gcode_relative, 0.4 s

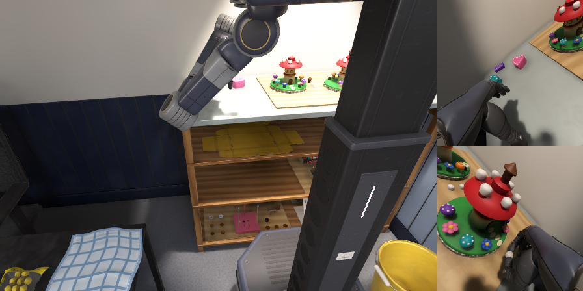R 504 -441 903, 0 0 -100, 97 26 0, 4, tips 18 33 106, 18 59 108, 6 44 69, -9 40 61, -21 39 55. L 406 233 975, 0 0 -100, -100 0 0, 96, tips 15 12 123, 21 -106 124, 4 -106 125, -13 -107 122, -28 -104 102. Base. Camera -532 367 1303, 83 -8 -55, -11 -99 -3

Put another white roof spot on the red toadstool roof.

T1 G91 G1 X65.2 Y45.7 Z38.4 A-0.2 B-0.2 C13.6 S0.3
T1 M100 (middle) 0.1 1.1 -4.5
T1 M100 (ring) -0.9 0.9 -2.8
T1 M100 (little) -0.3 1.3 -2.9
T2 G91 G1 X0.4 Y-0.1 Z-0.1
